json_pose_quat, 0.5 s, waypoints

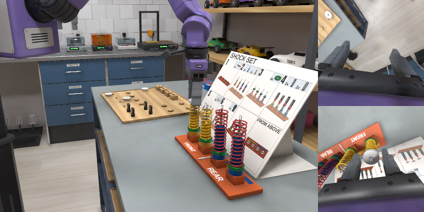R 183 -651 973, 0 0 -100, 86 52 1, 50. L 490 165 1153, 0 0 -100, 0 100 0, 94. Base. Camera -593 -950 1220, 83 45 -31, 48 -88 0
{"right": {"position": [0.183, -0.651, 0.973], "rotation": [0.000, 0.491, 0.871, 0.003], "gripper": 0.050}, "left": {"position": [0.490, 0.165, 1.153], "rotation": [0.000, 0.000, 1.000, 0.000], "gripper": 0.094}, "base": [0.000, 0.000, 0.000]}

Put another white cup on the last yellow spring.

{"right": {"position": [0.231, -0.613, 1.026], "rotation": [-0.001, 0.427, 0.904, -0.001]}, "left": {"position": [0.490, 0.166, 1.153]}}
